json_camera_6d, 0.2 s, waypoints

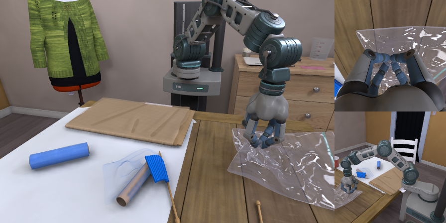R 274 91 610, 0 90 44, 51 37 -77, 8, tips 0 -14 154, 13 0 154, 0 13 154, -15 0 152. Camera 402, 0 -90 -44
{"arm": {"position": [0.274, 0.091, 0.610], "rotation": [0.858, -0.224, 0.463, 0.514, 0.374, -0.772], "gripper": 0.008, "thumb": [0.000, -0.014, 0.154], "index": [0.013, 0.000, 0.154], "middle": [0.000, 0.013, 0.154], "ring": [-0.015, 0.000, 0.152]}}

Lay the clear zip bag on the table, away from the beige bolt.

{"arm": {"position": [0.273, 0.105, 0.617], "rotation": [0.857, -0.224, 0.463, 0.515, 0.370, -0.774], "gripper": 0.000, "thumb": [0.000, -0.001, 0.147], "index": [-0.007, 0.000, 0.141], "middle": [0.000, -0.007, 0.141], "ring": [0.001, 0.000, 0.143]}}
